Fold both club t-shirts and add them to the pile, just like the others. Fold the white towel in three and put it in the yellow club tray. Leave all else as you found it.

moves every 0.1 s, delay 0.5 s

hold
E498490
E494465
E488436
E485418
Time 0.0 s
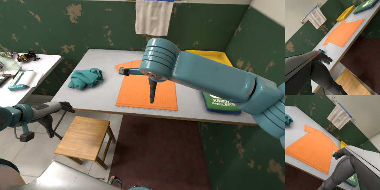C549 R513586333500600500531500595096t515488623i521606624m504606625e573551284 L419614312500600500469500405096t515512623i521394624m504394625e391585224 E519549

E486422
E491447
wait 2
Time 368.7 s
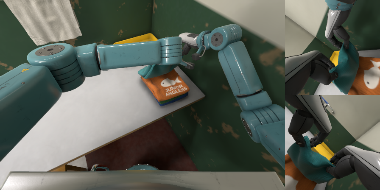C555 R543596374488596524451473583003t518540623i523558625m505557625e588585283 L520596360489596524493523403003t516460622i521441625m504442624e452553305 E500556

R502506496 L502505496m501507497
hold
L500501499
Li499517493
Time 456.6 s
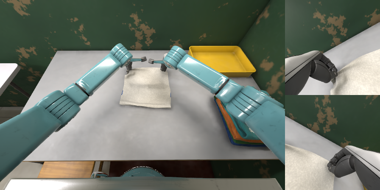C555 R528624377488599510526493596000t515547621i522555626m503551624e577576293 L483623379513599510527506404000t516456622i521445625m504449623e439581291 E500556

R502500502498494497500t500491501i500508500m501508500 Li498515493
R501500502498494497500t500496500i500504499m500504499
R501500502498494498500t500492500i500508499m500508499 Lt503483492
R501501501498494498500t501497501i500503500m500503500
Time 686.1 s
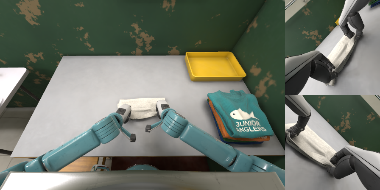C555 R522643319499600510497490599000t516542622i522556624m504558624e586605251 L482642313502600510479510403000t515458623i519444625m504445623e413604246 E500556

R500489502 L500490502499499501500
R500491502t502520491i497484494m500493497 L500491502i496518492m501504498
R500494502 L500493502500500501500t503478489
R500497501
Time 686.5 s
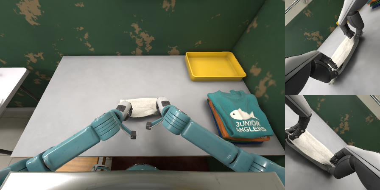C555 R522638319499600510496490599000t516543622i523556625m504557624e586604253 L482638314500600510479509403000t518457623i526446625m504446623e414604248 E500556

Rt503521491i500483493m501493497 Lt505478490
Lm500505498
R500500500m501492497
Rt502522490
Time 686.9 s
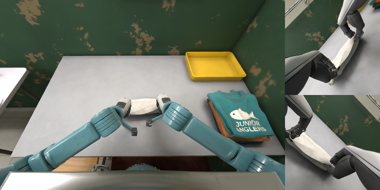C555 R522634320499600509495491599000t516542622i521556625m504557624e585604255 L482633315499600509480509402000t514457623i518444625m504446623e415604251 E500556

hold
Rt501522490
L500500500
R500499501 L500499501
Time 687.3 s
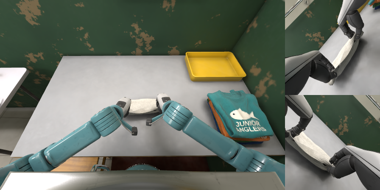C555 R522633320499600509495491599000t517542623i524556625m504556625e585604255 L482633315498600509480509402000t513457623i517444625m504445623e416604251 E500556

R500498501m500492496 L500498501
R500496502 L500496502
R500494504 L501494504
R500492505501499500500 L501491505501499500500
R500490506 L500490506501499499500
R501487508 L500488508
R501486511501500499500 L501486510
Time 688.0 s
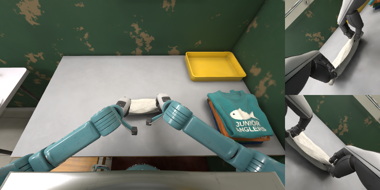C555 R522633321499600509495491599000t517543623i525556625m504556625e585603256 L482633315498600509480508402000t513457623i517444625m504445623e416604252 E500556

R501486512e499495515 L502485511501500499500
R502485513e499494515 L502485512501499499500
R502485513501499499500 L502486512501499499500
R502486514 L503486513
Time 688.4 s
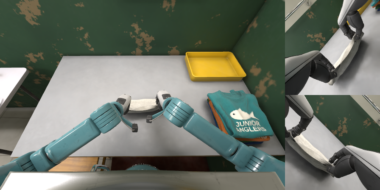C555 R521629323499600510494490599000t517543623i525556625m503555625e585603257 L482629317499599510481509402000t513457623i517444625m504445623e417604253 E500556

R503486515501499499500 L503487514501499499500
R503487515501499499500 L503487515501499499500e504495514
R503488516501499499500 L503488515502499499500
R503488517502499499500 L503488515
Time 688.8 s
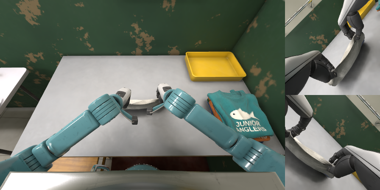C556 R522623328500599511494489599000t517543623i525556625m503555625e584601263 L483623322500599511481511402000t513457623i517444625m504445623e419603258 E500556

R503488516502499499500 L504488515501499499500
R504489517 L504488515502499498500
R504489517501499498500 L504490515
R504489517502499498500 L504490516502499499500
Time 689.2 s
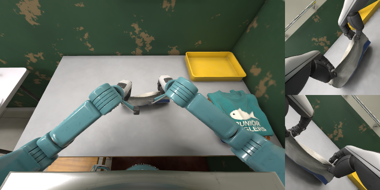C556 R523617334501599512492488599000t517543623i525556625m503555625e583599268 L484617328501599512483512402000t513457623i517444625m504445623e421601264 E500556

R504490517502499498500 L504490516502499498500
R504491517502499499500 L504490516502499498500
R504491517502499499500 L505491516502499498500
R505491517502499498500 L505491516502499498500
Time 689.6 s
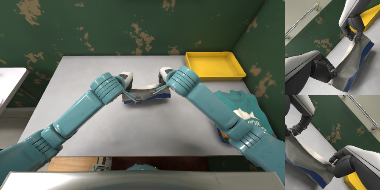C556 R525612341503599514491486599000t517543623i525556625m503555625e583596273 L486612334503599514484515402000t513457623i517444625m504445624e424600269 E500556

R506491518502499498500 L505492516502499499500
R506491518502499499500 L506491516502498499500e502490515
R506492517502499499500 L506491516502498498500e498486517
R506492516502499498500 L505492515502499498500e500489513
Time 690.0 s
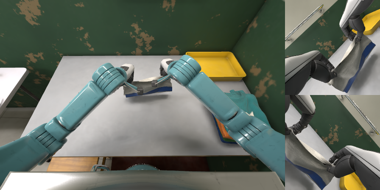C555 R526608349505598517489484598000t517543623i525556625m503555625e582593278 L488608341505598517486517403000t513457623i517444625m504445624e427598273 E500556

R503495510 L504496509
L502499503
R500500500
hold
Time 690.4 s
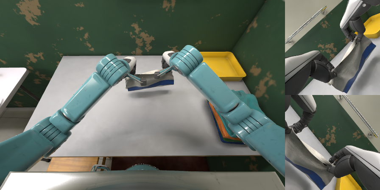C555 R529604357507598520487481597000t517543623i525556625m503555625e582589281 L490604348506598520488520403000t513457623i517444625m504445624e430595278 E500556

hold
hold
hold
hold
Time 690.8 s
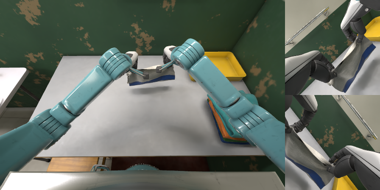C556 R530602361508597521486480597000t517543623i525556625m503555625e582587284 L492602353508597521489522403000t513457623i517444625m504445624e430592281 E500556

R503497508500499499500 L502496507501499499500
R505494516501498499500 L505493514
R506492519502498499500 L507492517502499498500
R506492518502499499500 L507492517502499498500
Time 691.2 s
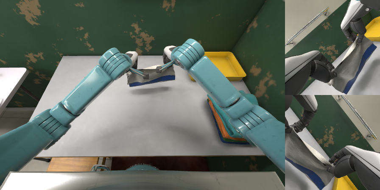C555 R530602361508597521486480597000t517543623i525556625m503555625e582587284 L492602353508597521489522403000t513457623i517444625m504445624e430592281 E500556

R506493518502499498500e502489509 L506492517502499498500
R506493518502499498500 L506493517502499498500
R506493518502499498500 L506494516502499498500
R505493518502498499500 L506493516502498498500
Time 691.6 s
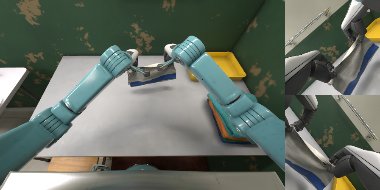C555 R531601364509597522484480597000t517543623i525556625m503555625e582586285 L493601356508597522490523403000t513457623i517444625m504445624e432591283 E500556

R506493518502498499500 L506493516502498498500
R506494518502499498500 L506493517502499499500
R506493518502499498500 L506493517502499499500
R506493518502499499500 L505493517502499498500
